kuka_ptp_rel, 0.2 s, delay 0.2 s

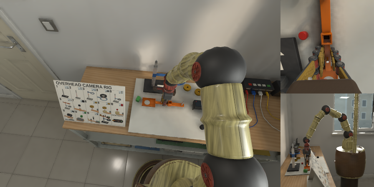R joints -24 23 34 94 0 29 99, 520 224 857, -1 0 -100, -97 -26 1, 16. Torso joints 254. Camera 41 220 1729, 48 19 -86, 36 -93 0

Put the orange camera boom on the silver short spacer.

PTP_REL {A1 -0.06, A2 -1.66, A3 -0.59, A4 0.87, A5 -0.01, A6 1.35, A7 0.07}
GRIP(6.2)
